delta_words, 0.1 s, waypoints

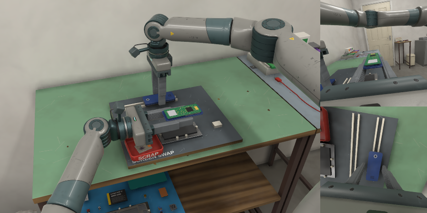R -13 628 908, 0 100 0, -30 0 96, 63. L 66 560 706, 96 0 29, 29 0 -96, 47. Base. Camera 671, -1 60 80, 100 1 0

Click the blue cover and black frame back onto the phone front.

R right 0 tipaway 0 close 40 L away 1 tipaway 0 close 10 B500500500
